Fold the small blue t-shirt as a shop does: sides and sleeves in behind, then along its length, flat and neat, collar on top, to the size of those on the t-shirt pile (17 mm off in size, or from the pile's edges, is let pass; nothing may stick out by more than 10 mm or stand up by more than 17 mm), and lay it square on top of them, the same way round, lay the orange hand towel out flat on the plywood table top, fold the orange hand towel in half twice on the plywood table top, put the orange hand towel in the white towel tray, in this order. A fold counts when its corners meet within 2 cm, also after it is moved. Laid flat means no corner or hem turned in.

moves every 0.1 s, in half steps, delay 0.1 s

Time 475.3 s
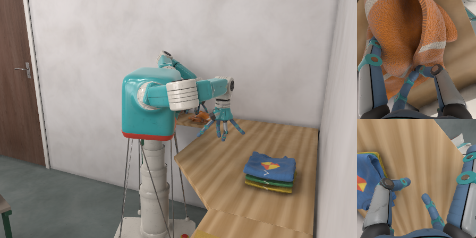C516 R545603532500600500480500598035t500476623i596500608m500524623r405500610e504548472 L533634731500600500465500406000t500507621i578500621m500497619r425500622e476544757

hold
hold
L496478496
L497460490500502498500
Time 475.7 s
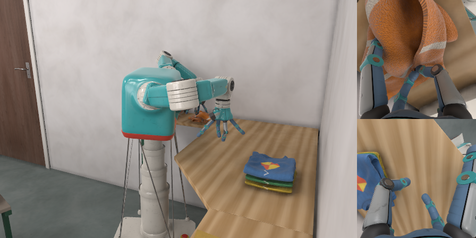C516 R545603532500600500480500598035t500476623i596500608m500524623r405500610e504548472 L533634731500600500465500407000t500507621i576500622m500497619r425500622e476544757

L495452488500504498500
L497452488500504500500
L497452490
L497456490500502500500
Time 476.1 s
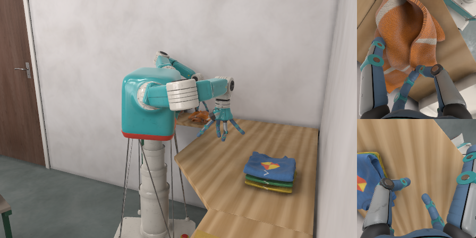C516 R545603532500600500480500598035t500476623i596500608m500524623r405500610e504548472 L533624728500600500462500407000t500507621i576500622m500497619r425500622e470544756

L496472494500502500500
hold
L500498500
hold
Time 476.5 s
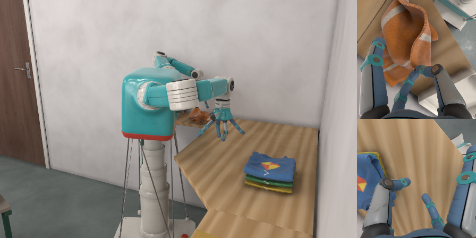C516 R545603532500600500480500598035t500476623i596500608m500524623r405500610e504548472 L532619727500600500462500408000t500507621i576500622m500497619r425500622e469544756

hold
hold
L504486496500502500500
L508472492498504498500
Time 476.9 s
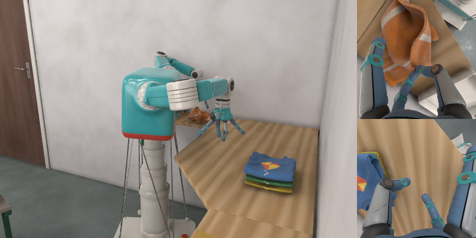C516 R545603532500600500480500598035t500476623i596500608m500524623r405500610e504548472 L532620727500600500462500408000t500507621i576500622m500497619r425500622e469544756

L513454489498506494500e490512501
L515444485499508490500
L519440481501508490500
L521438479501508490500
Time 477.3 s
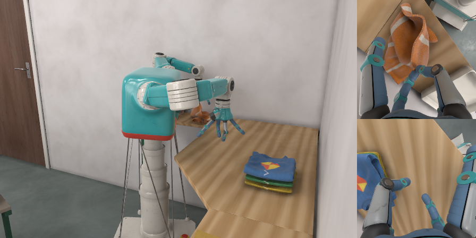C516 R544603532500600500481500598035t500476623i596500608m500524623r405500610e504548472 L536610724505600499457502410000t500507621i576500622m500497619r425500622e468546756

L523436477501510488500
L523438477499512486500
L523438475499512486500
L525436475501510486500
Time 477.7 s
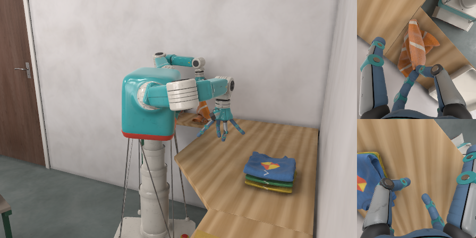C516 R545603532500600500480500598035t500476623i596500608m500524623r405500610e504548472 L540598720513599499451506413000t500507621i576500622m500497619r425500622e469545756

L528436474501510486500
L528436474501512484500e528498504
L532434472501514480500e530498504
L536432470501514478500
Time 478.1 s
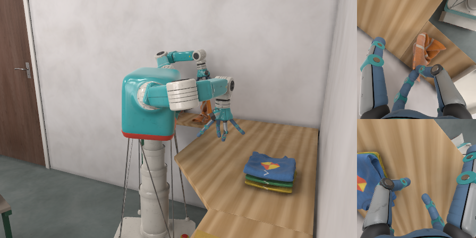C516 R545603532500600500480500598035t500476623i596500608m500524623r405500610e504548472 L547583714526597498444513418000t500507621i576500622m500497619r425500622e476544757

L538432470501516478500
L540430468501516476500
L540430466501516474500
L540432464501516474500
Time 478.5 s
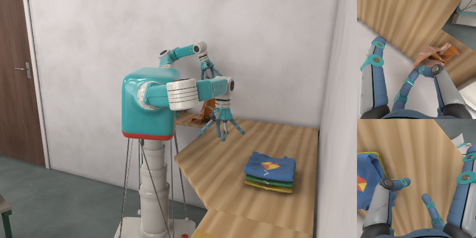C516 R545603532500600500480500598035t500476623i596500608m500524623r405500610e504547472 L555570708539592496439523424000t500507621i576500622m500497619r425500622e482541757

L536434460501516474500
L534434458501516474500
L529436456503516474500
L525440453505514476500
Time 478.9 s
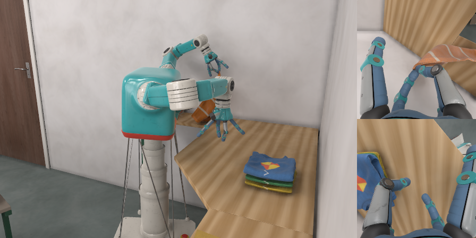C516 R545603532500600500480500598035t500476623i596500608m500524623r405500610e504547472 L564554698557581490436537433000t500507621i576500622m500497619r425500622e491535755

L519442449505512476500
L517442445507510476500
L517442443507510476500
L517442441507508476500
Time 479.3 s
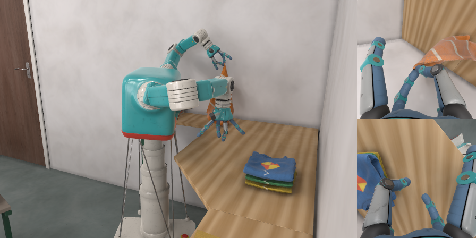C516 R545603532500600500480500598035t500476623i596500608m500524623r405500610e504547472 L569542687569571489438551441000t500507621i576500622m500497619r425500622e500529751

L518442437507508476500
L518444437509508478500e542458464
L520446435509508478500
L518450435509508478500
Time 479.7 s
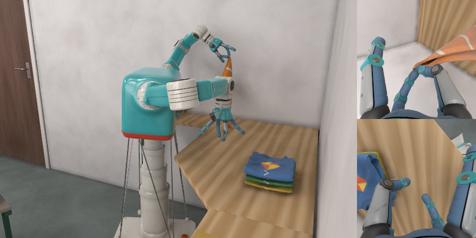C516 R545603532500600500480500598035t500476623i596500608m500524623r405500610e504548472 L573531675579561488443563447000t500507621i576500622m500497619r425500622e507522746

L518456435507508482500
L518458435507508484500
L518462435507508486500
L516468437505510488500
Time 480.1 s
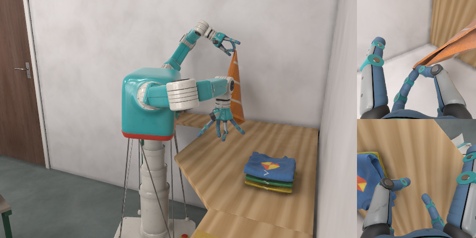C516 R545603532500600500480500598035t500476623i596500608m500524623r405500610e504548472 L578521661585550487450574455000t500507621i576500622m500497619r425500622e517514736

L508472436503510490500e522472457
L500474434502510492500
L490474429500512494500
L484478427498514494500
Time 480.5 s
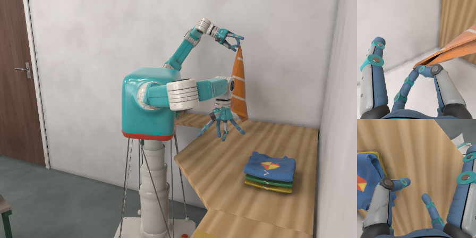C516 R545603532500600500480500598035t500476623i596500608m500524623r405500610e504548472 L580515646588545482452578460000t500507621i576500622m500497619r425500622e523508726

L478482427496514494500
L474484428496514496500
L477486441498510498500
L482492457498508500500e504484472
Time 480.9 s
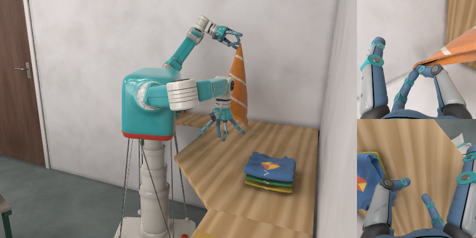C516 R545603531500600500480500598035t500476623i596500608m500524623r405500610e504548472 L576512630587541472451579464000t500507621i576500622m500497619r425500622e527504716

L489494477
hold
hold
hold
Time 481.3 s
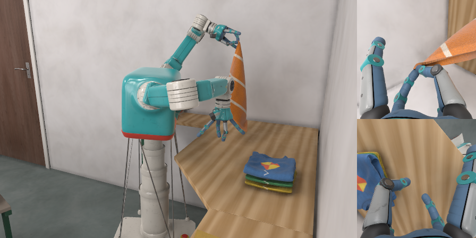C516 R545603532500600500480500598035t500476623i596500608m500524623r405500610e504547472 L573511624586541469450579465000t500507621i576500622m500497619r425500622e527502712

hold
hold
hold
hold
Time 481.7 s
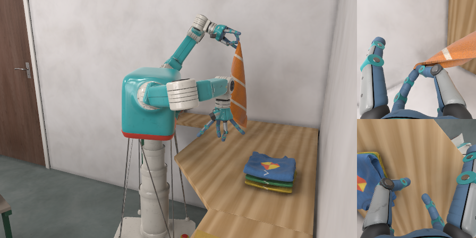C516 R545603532500600500480500598035t500476623i596500608m500524623r405500610e504547472 L574511624586541469450579465000t500507621i576500622m500497619r425500622e527502712

hold
hold
hold
hold
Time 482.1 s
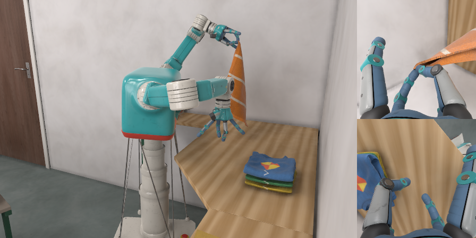C516 R545603532500600500480500598035t500476623i596500608m500524623r405500610e504547472 L574511624586541469450579465000t500507621i576500622m500497619r425500622e527502712

hold
hold
hold
hold
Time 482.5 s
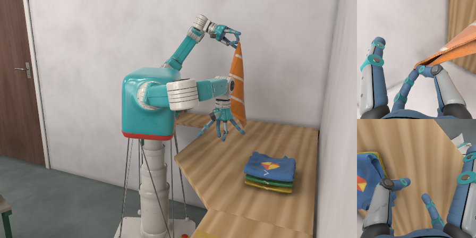C516 R545603532500600500480500598035t500476623i596500608m500524623r405500610e504547472 L574511624586541469450579465000t500507621i576500622m500497619r425500622e527502712

hold
hold
hold
hold
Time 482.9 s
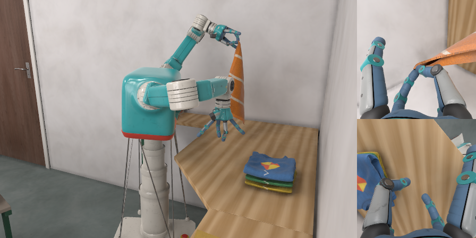C516 R545603532500600500480500598035t500476623i596500608m500524623r405500610e504547472 L574511624586541469450579465000t500507621i576500622m500497619r425500622e527502712

hold
hold
hold
hold
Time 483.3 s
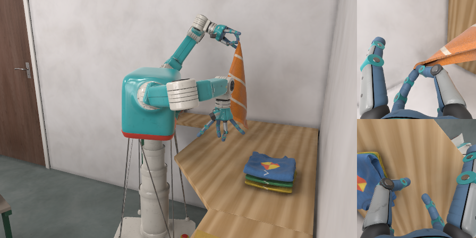C516 R545603532500600500480500598035t500476623i596500608m500524623r405500610e504547472 L574511624586541469450579465000t500507621i576500622m500497619r425500622e527502712

hold
hold
hold
hold
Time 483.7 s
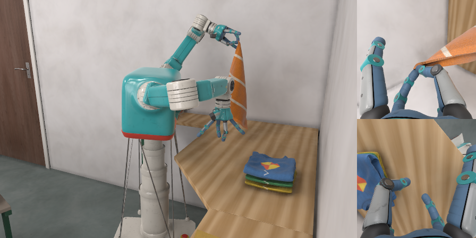C516 R545603532500600500480500598035t500476623i596500608m500524623r405500610e504547472 L574511624586541469450579465000t500507621i576500622m500497619r425500622e527502712

hold
hold
hold
hold
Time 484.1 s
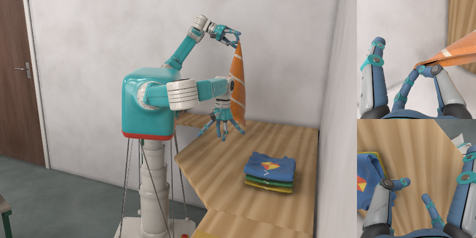C516 R545603532500600500480500598035t500476623i596500608m500524623r405500610e504547472 L574511624586541469450579465000t500507621i576500622m500497619r425500622e527502712

hold
hold
hold
hold
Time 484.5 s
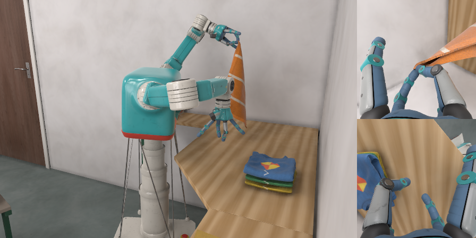C516 R545603532500600500480500598035t500476623i596500608m500524623r405500610e504547472 L574511624586541469450579465000t500507621i576500622m500497619r425500622e527502712

hold
hold
hold
hold
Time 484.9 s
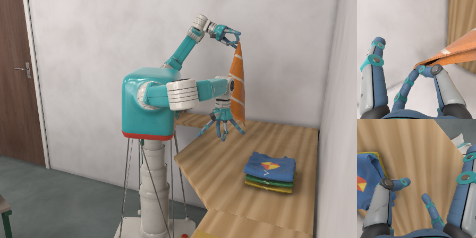C516 R545603532500600500480500598035t500476623i596500608m500524623r405500610e504547472 L574511624586541469450579465000t500507621i576500622m500497619r425500622e527502712

hold
hold
hold
hold
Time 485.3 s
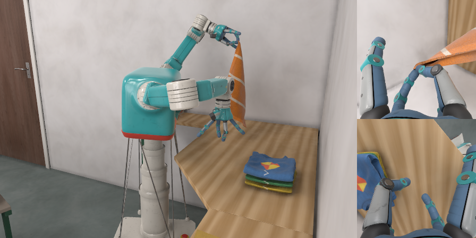C516 R545603532500600500480500598035t500476623i596500608m500524623r405500610e504547472 L574511624586541469450579465000t500507621i576500622m500497619r425500622e527502712

hold
hold
hold
hold
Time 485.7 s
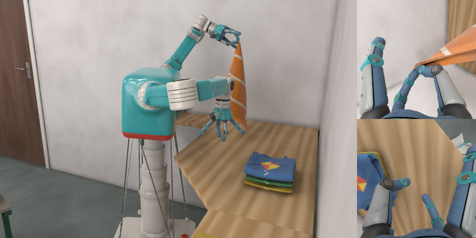C516 R545603532500600500480500598035t500476623i596500608m500524623r405500610e504547472 L574511624586541469450579465000t500507621i576500622m500497619r425500622e527502712

hold
hold
hold
hold
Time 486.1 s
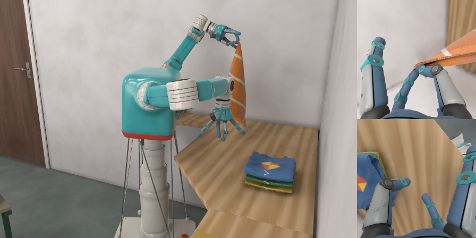C516 R545603532500600500480500598035t500476623i596500608m500524623r405500610e504547472 L574511624586541469450579465000t500507621i576500622m500497619r425500622e527502712

hold
hold
hold
hold
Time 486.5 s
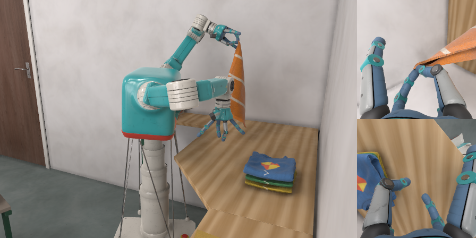C516 R545603532500600500480500598035t500476623i596500608m500524623r405500610e504547472 L574511624586541469450579465000t500507621i576500622m500497619r425500622e527502712

hold
hold
hold
hold
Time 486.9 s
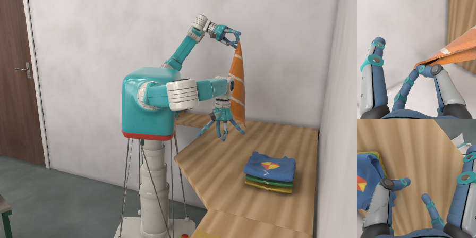C516 R545603532500600500480500598035t500476623i596500608m500524623r405500610e504547472 L574511624586541469450579465000t500507621i576500622m500497619r425500622e527502712

hold
hold
hold
hold
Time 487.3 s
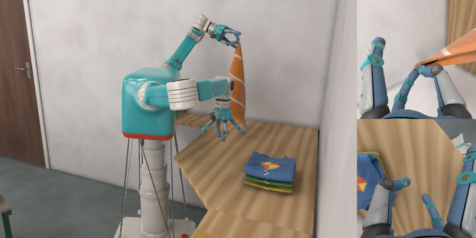C516 R545603532500600500480500598035t500476623i596500608m500524623r405500610e504547472 L574511624586541469450579465000t500507621i576500622m500497619r425500622e527502712

hold
hold
hold
hold
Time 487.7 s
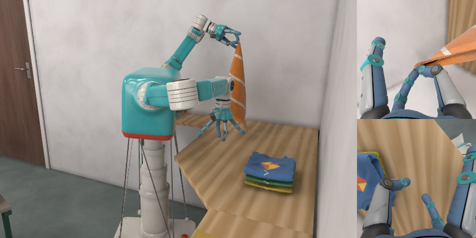C516 R545603532500600500480500598035t500476623i596500608m500524623r405500610e504547472 L574511624586541469450579465000t500507621i576500622m500497619r425500622e527502712

hold
hold
hold
hold
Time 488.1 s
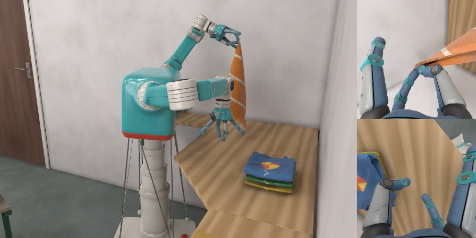C516 R545603532500600500480500598035t500476623i596500608m500524623r405500610e504547472 L574511624586541469450579465000t500507621i576500622m500497619r425500622e527502712

hold
hold
hold
hold
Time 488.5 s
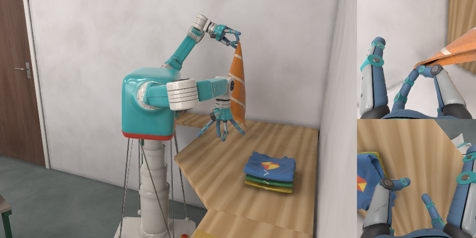C516 R545603532500600500480500598035t500476623i596500608m500524623r405500610e504547472 L574511624586541469450579465000t500507621i576500622m500497619r425500622e527502712

hold
hold
hold
R504498504506502496500
